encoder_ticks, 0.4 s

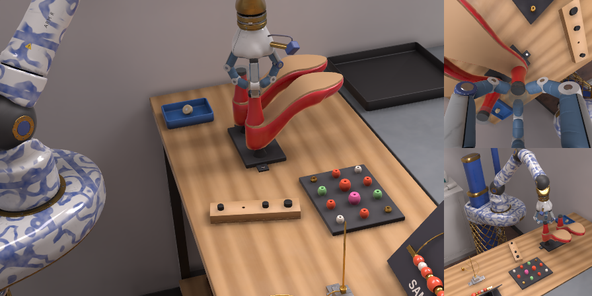R joints -17 37 -50 84 30 74 149, 547 -133 178, 0 2 -100, -99 10 0, 27, tips 0 -22 132, 18 11 132, -19 11 132. Torso joints 478. Camera -219 -1166 857, 46 71 -54, 81 -58 -7
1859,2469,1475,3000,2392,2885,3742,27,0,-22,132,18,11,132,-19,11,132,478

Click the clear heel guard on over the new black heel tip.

1859,2476,1480,3013,2398,2867,3737,13,0,0,115,-10,-6,105,9,-6,105,478
